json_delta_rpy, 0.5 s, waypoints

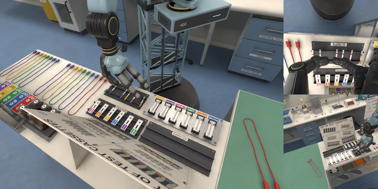R 300 -453 48, 5 3 -100, 80 60 6, 7, tips 0 -17 158, 30 125 157, 0 14 160, -30 118 163. Camera 818 -538 565, -62 22 -75, 40 92 -5

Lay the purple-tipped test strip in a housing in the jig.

{"arm": {"position": {"x": -31.4, "y": -20.3, "z": -13.8}, "rotation": {"roll": -0.4, "pitch": 0.6, "yaw": 0.0}, "thumb": {"thumb_x": 0.0, "thumb_y": 0.6, "thumb_z": 0.2}, "index": {"index_x": 0.0, "index_y": 0.1, "index_z": -0.1}, "middle": {"middle_x": 0.0, "middle_y": -0.2, "middle_z": 0.2}, "ring": {"ring_x": 0.0, "ring_y": 6.7, "ring_z": -6.5}}}
